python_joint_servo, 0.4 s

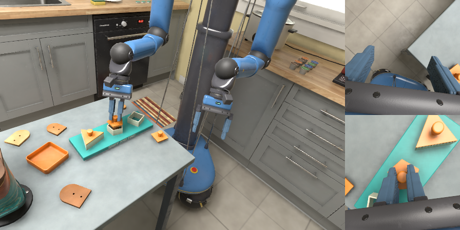R joints -2 -6 107 9 -76 159, 487 -168 86, 41 16 -90, 38 -93 0, 18. L joints -18 -19 122 -13 -80 -150, 403 162 114, 45 9 -89, 20 -98 0, 94. Torso joints 727. Camera 1006 183 610, -76 -21 -61, -38 91 16
right.servo_j([-0.036, -0.110, 1.863, 0.154, -1.325, 2.783])
right.gripper.move(0.018)
left.servo_j([-0.321, -0.329, 2.133, -0.234, -1.391, -2.622])
left.gripper.move(0.094)
torso.move(0.727)

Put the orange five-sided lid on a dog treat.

right.servo_j([-0.038, -0.109, 1.811, 0.156, -1.275, 2.777])
right.gripper.move(0.040)
left.servo_j([-0.319, -0.329, 2.132, -0.233, -1.390, -2.623])
